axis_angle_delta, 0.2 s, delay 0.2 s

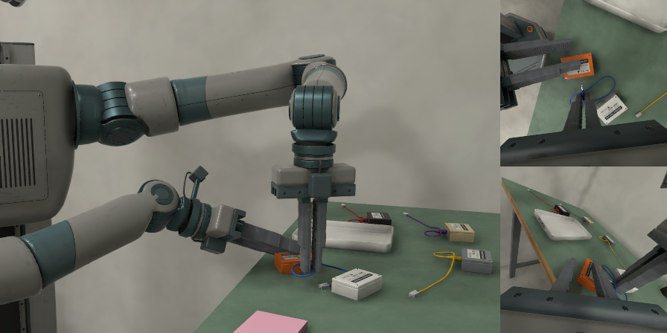R 368 474 31, 17 92 -37, 93 -2 38, 41. L 470 458 35, -1 1 -100, 28 96 0, 8. Camera 1159 -20 323, -88 46 -15, 46 89 1

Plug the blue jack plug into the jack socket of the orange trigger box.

right position: 0.2 0.0 -2.0; rotation: -0.77 0.63 -0.08 3.9; gripper: 3.9
left position: -0.3 0.1 -1.5; rotation: -0.33 -0.29 0.90 0.9; gripper: 0.0
